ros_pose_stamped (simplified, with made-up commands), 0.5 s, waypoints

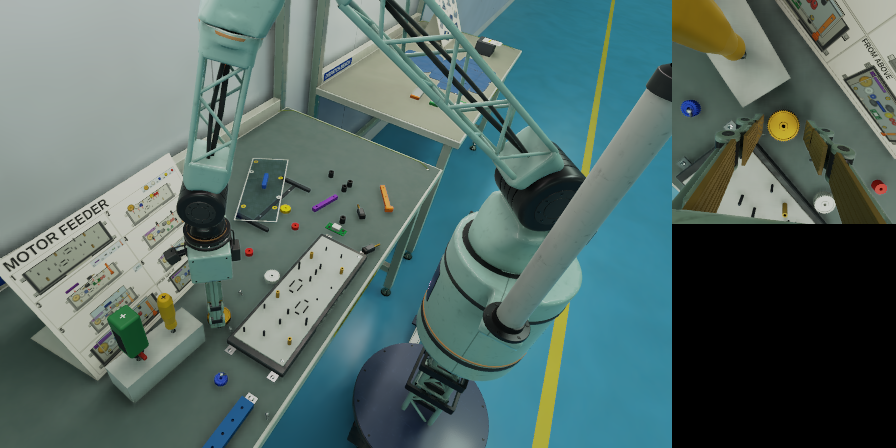R 561 383 853, 0 0 -100, 71 -71 0, 66. Base. Camera 120 810 1705, 28 -68 -68, -86 -49 13
pose: {position: {x: 0.5611, y: 0.3832, z: 0.8526}, orientation: {x: 0.924, y: 0.383, z: -0.001, w: 0.000}}
gripper: {position: 0.0663}
base: {forward: 0.0000, left: 0.0000, turn_left: 0.000}

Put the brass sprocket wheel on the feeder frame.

pose: {position: {x: 0.5618, y: 0.3841, z: 0.8280}, orientation: {x: 0.924, y: 0.382, z: -0.001, w: 0.000}}
